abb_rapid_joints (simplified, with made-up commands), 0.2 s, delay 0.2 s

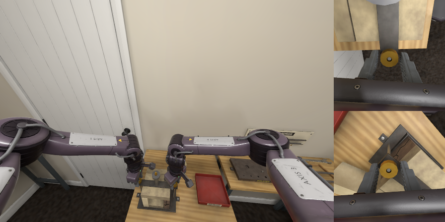R joints 84 25 -105 95 -73 -7 123, 453 -83 179, 0 0 -100, -59 81 0, 37. L joints 102 19 -131 92 -53 10 -125, 490 110 179, 0 0 -100, -95 30 0, 37. Torso joints 901. Base. Camera 148 -9 816, 86 -9 -51, -10 -99 0
T_ROB_R: MoveAbsJ [84.2,25.5,-104.6,94.6,-73.2,-6.9,122.9], v10, fine, tool0;
T_ROB_R: g_MoveTo 36.8;
T_ROB_L: MoveAbsJ [102.0,19.2,-130.5,92.2,-52.8,9.7,-125.2], v10, fine, tool0;
T_ROB_L: g_MoveTo 36.9;
Set_torso [900.8];
Set_base [0.0,0.0,0.0];

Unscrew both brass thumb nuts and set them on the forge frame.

T_ROB_R: MoveAbsJ [83.4,25.5,-103.6,94.2,-74.0,-7.4,153.1], v20, fine, tool0;
T_ROB_R: g_MoveTo 14.8;
T_ROB_L: MoveAbsJ [105.0,16.8,-135.1,92.8,-48.4,12.3,-153.3], v100, fine, tool0;
T_ROB_L: g_MoveTo 14.9;
Set_base [-0.1,-0.1,0.0];
